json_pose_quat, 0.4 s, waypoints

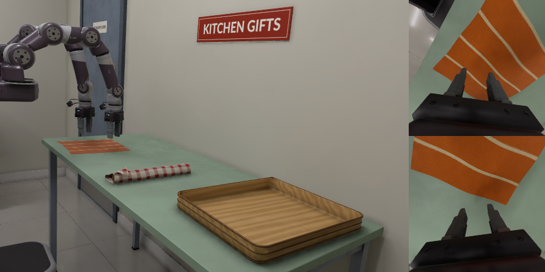R 482 -167 93, 1 1 -100, 85 53 1, 47. L 378 -32 92, 1 0 -100, 84 54 1, 47. Base. Camera -131 -1811 444, 57 80 -18, 82 -57 8
{"right": {"position": [0.482, -0.167, 0.093], "rotation": [0.002, 0.483, 0.875, 0.006], "gripper": 0.047}, "left": {"position": [0.378, -0.032, 0.092], "rotation": [0.004, 0.481, 0.877, 0.001], "gripper": 0.047}, "base": [0.000, 0.000, 0.000]}

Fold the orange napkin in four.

{"right": {"position": [0.455, -0.128, 0.075], "rotation": [0.000, 0.663, 0.749, 0.002]}, "left": {"position": [0.412, 0.046, 0.075], "rotation": [0.002, 0.663, 0.748, -0.001]}}
